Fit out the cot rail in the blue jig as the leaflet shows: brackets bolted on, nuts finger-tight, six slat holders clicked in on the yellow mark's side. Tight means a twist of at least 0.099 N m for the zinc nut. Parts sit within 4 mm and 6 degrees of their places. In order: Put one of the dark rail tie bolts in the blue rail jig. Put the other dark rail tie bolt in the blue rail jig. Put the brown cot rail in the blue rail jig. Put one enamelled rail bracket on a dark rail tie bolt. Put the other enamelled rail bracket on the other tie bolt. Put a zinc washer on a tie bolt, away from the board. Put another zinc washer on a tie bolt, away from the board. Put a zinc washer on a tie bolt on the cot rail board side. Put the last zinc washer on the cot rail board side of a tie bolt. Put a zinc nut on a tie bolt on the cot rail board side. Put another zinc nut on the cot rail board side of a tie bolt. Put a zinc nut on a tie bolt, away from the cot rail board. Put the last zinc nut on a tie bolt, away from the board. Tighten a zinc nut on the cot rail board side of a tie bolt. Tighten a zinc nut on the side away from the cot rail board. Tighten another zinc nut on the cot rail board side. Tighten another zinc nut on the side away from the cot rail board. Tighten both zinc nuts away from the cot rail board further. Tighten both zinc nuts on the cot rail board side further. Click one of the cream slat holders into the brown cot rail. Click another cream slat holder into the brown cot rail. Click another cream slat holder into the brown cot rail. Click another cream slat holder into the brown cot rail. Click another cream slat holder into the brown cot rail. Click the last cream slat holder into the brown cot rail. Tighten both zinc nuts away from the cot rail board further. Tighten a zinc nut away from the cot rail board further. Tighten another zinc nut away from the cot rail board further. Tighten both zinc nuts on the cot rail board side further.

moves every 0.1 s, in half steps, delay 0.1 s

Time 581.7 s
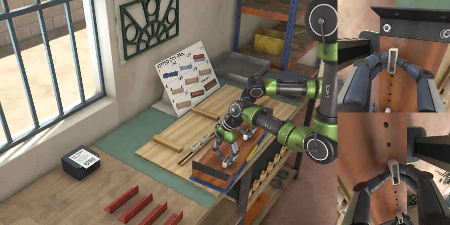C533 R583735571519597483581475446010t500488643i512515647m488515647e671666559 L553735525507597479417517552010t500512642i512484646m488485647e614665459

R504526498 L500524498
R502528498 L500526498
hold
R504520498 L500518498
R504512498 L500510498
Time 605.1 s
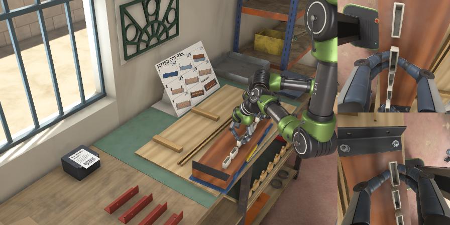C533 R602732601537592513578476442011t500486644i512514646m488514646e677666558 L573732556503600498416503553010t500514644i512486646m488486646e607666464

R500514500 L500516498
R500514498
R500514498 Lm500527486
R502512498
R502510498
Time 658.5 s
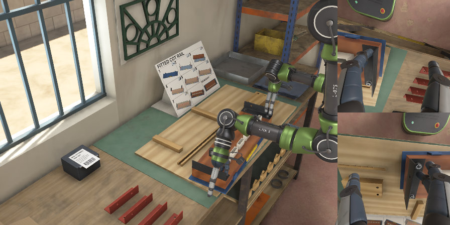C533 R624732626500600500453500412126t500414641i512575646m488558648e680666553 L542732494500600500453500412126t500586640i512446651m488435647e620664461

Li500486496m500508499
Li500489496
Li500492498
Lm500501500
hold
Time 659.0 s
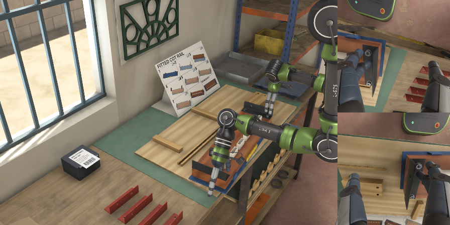C533 R624732626500600500453500412126t500414641i512575646m488558648e680666553 L542732494500600500453500412126t500586640i512426646m488445646e620664461

hold
Ri500497500m500509500
Ri500496500m500509499
Ri500496500m500509499
Ri500494500m500509498
Ri500493501m500508499
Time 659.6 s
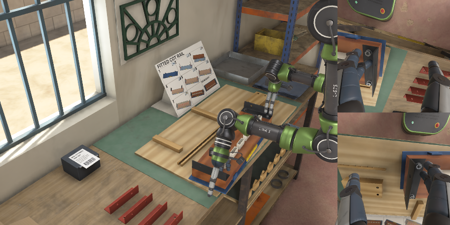C533 R624732626500600500453500412126t500414641i512571647m488567647e680666553 L542732494500600500453500412126t500586640i512424646m488446646e620664461

Ri500492501m500507499
Ri500492500m500504499
Ri500492500
Ri500493500
Ri500494499
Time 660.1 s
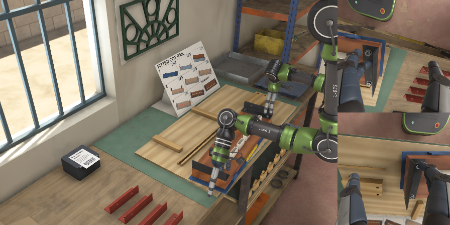C533 R624732626500600500453500412126t500414641i512559647m488576646e680666553 L542732494500600500453500412126t500586640i512424646m488446646e620664461

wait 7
R502500500
hold
hold
hold
R496504502500490502500
R492510503498482502500
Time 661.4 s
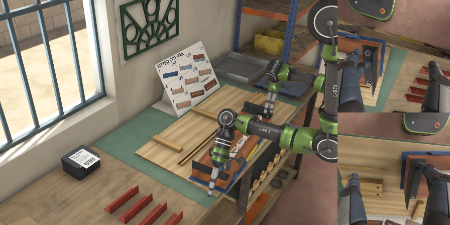C533 R624732626500600500453500411126t500414641i512554647m488576646e679666553 L542732494500600500453500412126t500586640i512424646m488446646e620664461

R489514505498476500500
R489516505500478500500
R492518503500484500500
R496522500
hold
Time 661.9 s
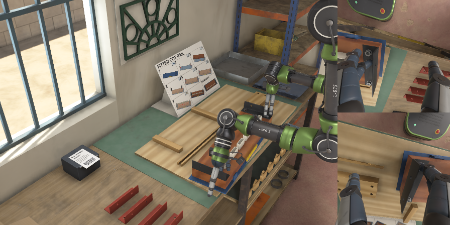C533 R622736627500600499467499406126t500414641i512554646m488576646e679666554 L542732494500600500453500412126t500586640i512424646m488446646e620664461

R502508498
Ri500501501
Ri500502501
hold
R500502498502500500500i500503501
Ri500511500m500495501
Ri500513499m500495500
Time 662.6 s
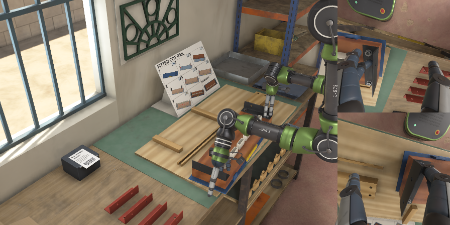C533 R622737627500600499467499405126t500414641i512554647m488576646e679666554 L542732494500600500453500412126t500586640i512424646m488446646e620664461

Ri500517497m500495500
Ri500521495m500494500
R500504496i500524493m500493500
Ri500525492m500490501
Ri500525492m500487502
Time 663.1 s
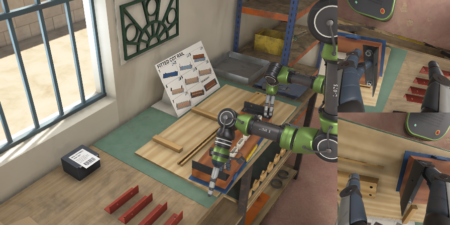C533 R622737628500600499468499405126t500414641i512559647m488571645e679666554 L542732495500600500453500412126t500586640i512424646m488446646e620664461

Ri500525492m500481504
Rm500475505
Rm500475505
hold
Ri500508499
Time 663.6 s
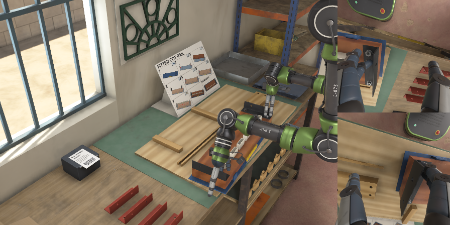C533 R622737628500600499468499405126t500414641i512559647m488569645e679666554 L542732494500600500453500412126t500586640i512424646m488446646e620664461

Ri500512498
Ri500514497
Ri500519495
Ri500524493
R508506497502516500500i500525492
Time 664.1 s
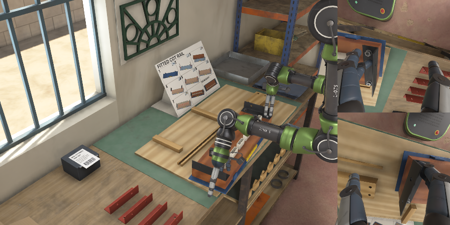C533 R622737627499600498468498405126t500414641i512557649m488566646e679666554 L542732494500600500453500412126t500586640i512424646m488446646e620664461

R519506490502540498500
R528506483502560498500
R533506476502572496500i500512497
R531506471502574496500i500518494
R530504469502576496500i500525492
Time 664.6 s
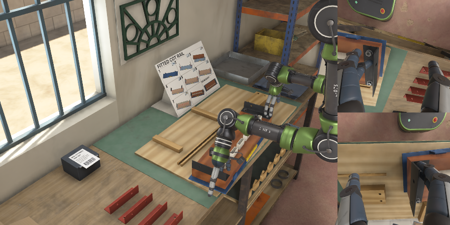C533 R626737625498600498440497420126t500414641i512557648m488564646e679666554 L542732494500600500453500412126t500586640i512424646m488446646e620664461

R528506467502574496500i500525492
R522506462500574496500i500525492
R516504470500560496500i500525490
Ri500501500
R509504491500516496500i500489505
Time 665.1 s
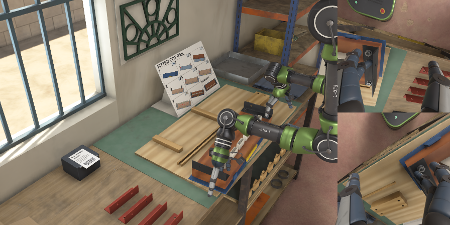C533 R630737619498600499409498458126t500414641i512583640m488553648e678666554 L542732494500600500453500412126t500586640i512424646m488446646e620664461

R506504497500506496500i500483507
Ri500487505
Ri500492502
Ri500501502m500499497
Ri500496504m500502496
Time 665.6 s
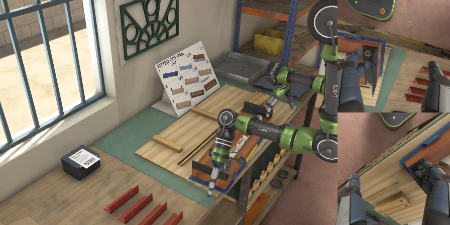C533 R631737618498600500407498462126t500414641i512568646m488553648e678666554 L542732494500600500453500412126t500586640i512424646m488446646e620664461

Ri500492505m500504495
Ri500493505m500501497
Ri500497503m500499499
Ri500502501m500496502
Ri500505498m500493505
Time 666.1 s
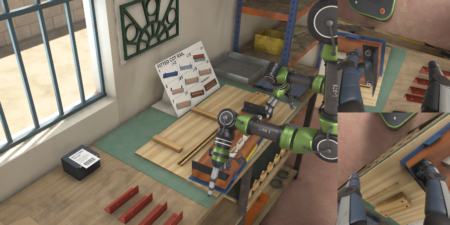C533 R631737618499600499407499462126t500414641i512571649m488555644e678666554 L542732494500600500453500412126t500586640i512424646m488446646e620664461

Ri500509495m500491506
Ri500510495m500490506
Rm500489505
Ri500510495m500489502
Ri500507496m500490499
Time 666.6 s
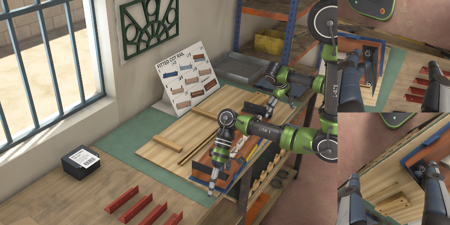C533 R631736618498600500407498462126t500414641i512581645m488552650e678666554 L542732494500600500453500412126t500586640i512424646m488446646e620664461

Ri500503498m500499497
Rm500505496
Ri500499500m500506495
Ri500496502m500504495
R502496498i500494503m500501497
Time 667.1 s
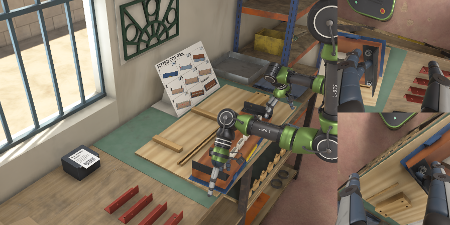C533 R631737618499600499407499462126t500414641i512584643m488555645e678666554 L542732494500600500453500412126t500586640i512424646m488446646e620664461

R500488500500496498500i500493503m500498500
R500478504500490500500m500495504
R495476511500474500500i500496501m500491506
R490476521500456500500m500491506
R483480528500438500500m500490505
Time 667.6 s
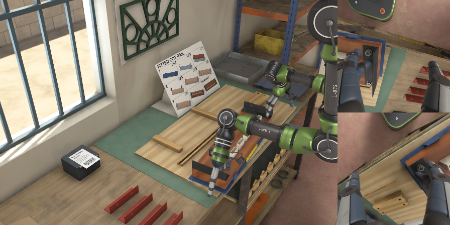C533 R631734619500600499411499454126t500414641i512576646m488554647e678666554 L542732494500600500453500412126t500586640i512424646m488446646e620664461

R476484534502426502500m500489503
R474490531502424502500m500491500
R473494527502428502500m500499497
R478496520502446500500m500509495
Rm500509494
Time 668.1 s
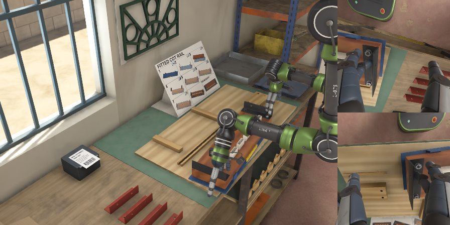C533 R625732625500600499445499416126t500414641i512575646m488550649e679666554 L542732494500600500453500412126t500586640i512424646m488446646e620664461

R496500504502488500500m500509494
Rm500500499
Rm500497502
Rm500495503
Rt500496497i500497499m500503502
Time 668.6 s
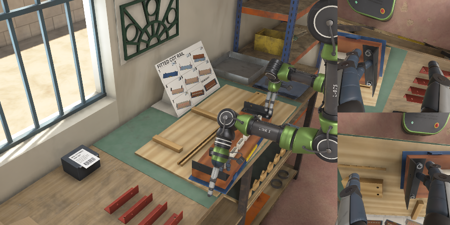C533 R624732626500600500453500412126t500414641i512575646m488556645e679666553 L542732494500600500453500412126t500586640i512424646m488446646e620664461

Rt500501500i500495500m500504502
Rt500501500i500494501m500505502
Ri500491501m500505501
Ri500491501m500507500
Ri500492500m500508500
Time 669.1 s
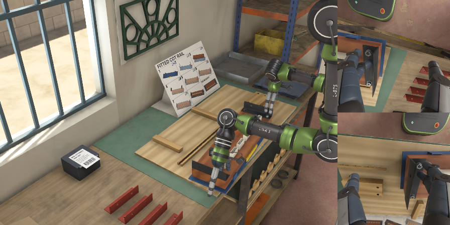C533 R624732626500600500453500412126t500415640i512567647m488561648e679666553 L542732494500600500453500412126t500586640i512424646m488446646e620664461

Ri500492500m500508500
Ri500492499m500508499
Rm500508498
hold
Ri500499500
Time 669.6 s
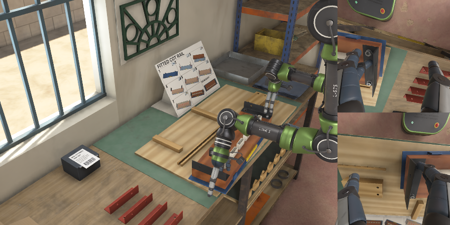C533 R624732626500600500453500412126t500415640i512555647m488574646e679666553 L542732494500600500453500412126t500586640i512424646m488446646e620664461

hold
hold
R496502502500490502500
R490504503500478502500
R483510504500464500500
R479512506500456500500
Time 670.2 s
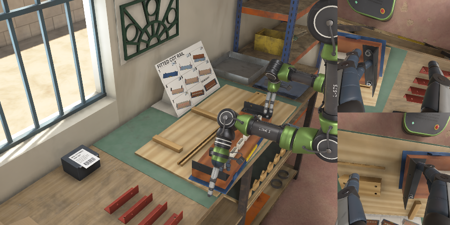C533 R623733627499600500460499408126t500415640i512554647m488576646e679666553 L542732494500600500453500412126t500586640i512424646m488446646e620664461

R477512505500456500500
R479512506500462500500
R486516502502474500500
R492520499502484502500
R498516500
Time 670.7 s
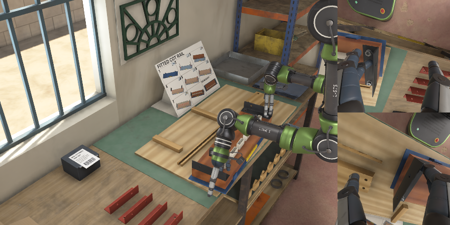C533 R618736628500600500486500401126t500415640i512555647m488576646e679666554 L542732494500600500453500412126t500586640i512424646m488446646e620664461

hold
R502504498500500500500
R502504498
Ri500499501
hold
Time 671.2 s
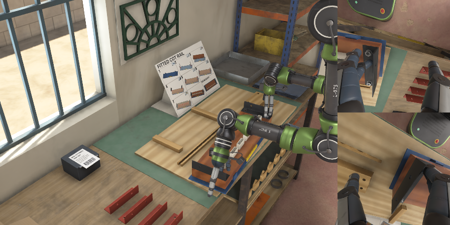C533 R618737628500600499488499401126t500415640i512554646m488576646e679666554 L542732494500600500453500412126t500586640i512424646m488446646e620664461

Ri500509501m500494501
Ri500510500
Ri500513499m500494501
Ri500516497m500494500
Ri500519495m500494500
Ri500521494m500493500
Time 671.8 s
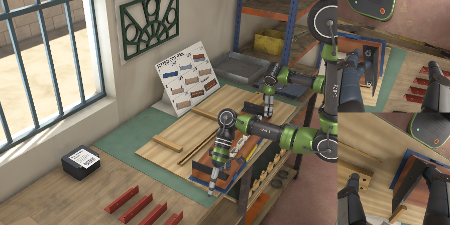C533 R618737628500600499488499401126t500415640i512560647m488571646e679666554 L542732494500600500453500412126t500586640i512424646m488446646e620664461

Ri500522493m500489501
Ri500521493m500483503
hold
Ri500498501
Ri500486505m500489502
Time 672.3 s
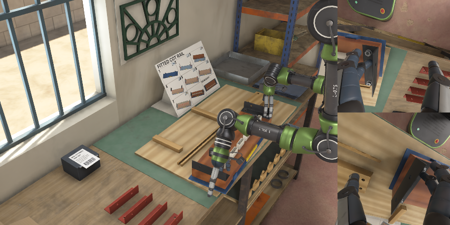C533 R618737628500600499488499401126t500415640i512583640m488564646e679666554 L542732494500600500453500412126t500586640i512424646m488446646e620664461

Ri500483505m500488501
Ri500488503m500487501
Ri500492502
R508502501502504500500i500488503
R520502498502528500500i500484504
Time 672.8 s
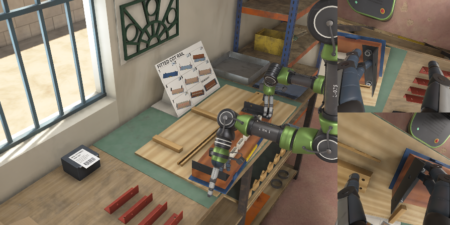C533 R618737627499600499487499401126t500415640i512569645m488557646e679666554 L542732494500600500453500412126t500586640i512424646m488446646e620664461

R535502492502558498500i500480505
R546502487502580498500i500478504
R548502481500588498500i500477504
R547504475500590498500
R544502471500592496500i500482502
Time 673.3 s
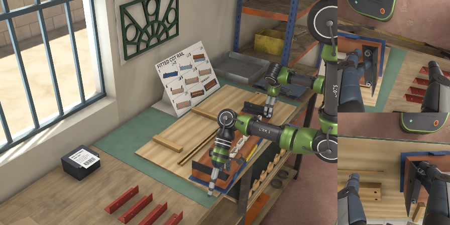C533 R624737625498600499445498416126t500415640i512562648m488553647e679666554 L542732494500600500453500412126t500586640i512424646m488446646e620664461

R540502464500592496500i500486501
R537502462501588494500i500491500
R527502471501562494500i500497500
R518502484501534494500i500503499
Ri500508499
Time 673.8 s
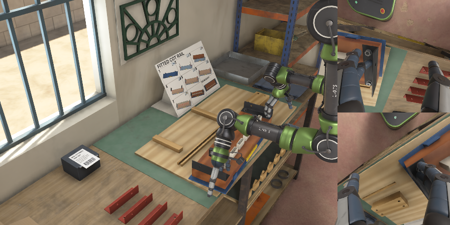C533 R630737618498600500408498460126t500415640i512558647m488559646e678666554 L542732494500600500453500412126t500586640i512424646m488446646e620664461

Ri500512498
Ri500513498
Ri500514497
Ri500517496
Ri500507500m500480501
